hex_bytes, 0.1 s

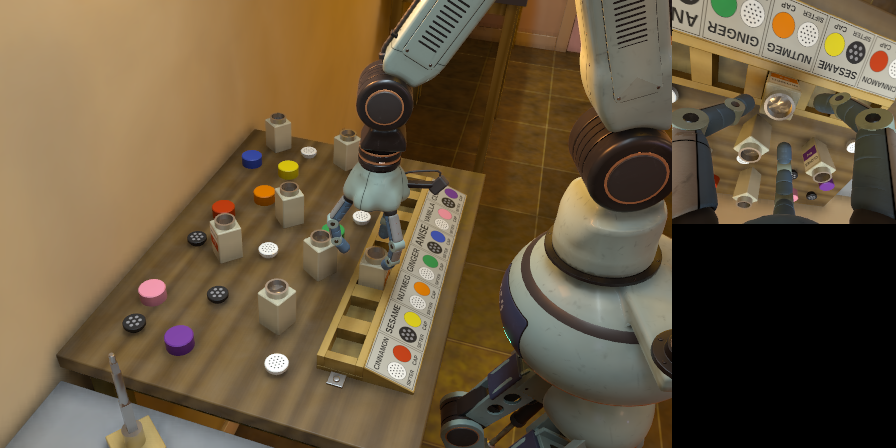R 78 615 743, 0 100 -2, -51 -1 -86, 67, tips 0 -42 146, 37 21 147, -35 21 146. Base. Camera 1570, 2 61 79, 100 -4 0

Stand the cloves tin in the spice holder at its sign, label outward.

7568D27CB80A7F56F8847800800800800800800800800800800800800
